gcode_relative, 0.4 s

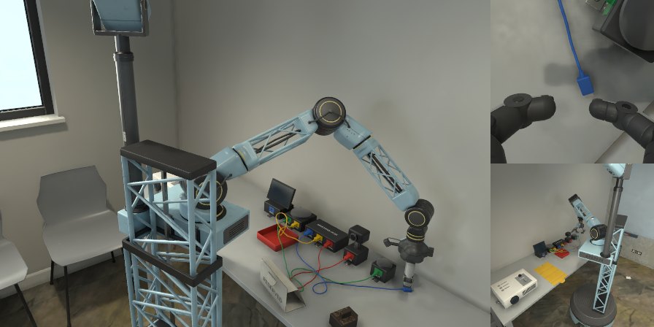R 493 -621 869, 2 -3 -100, 98 17 2, 35, tips 0 -30 158, 30 125 157, 0 28 160, -30 125 157. Base. Camera -819 -805 1794, 75 54 -38, 59 -81 2

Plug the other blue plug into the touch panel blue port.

G91 G1 X14.5 Y5.4 Z-40.1 A-0.3 B-0.1 C1.6 S34.6
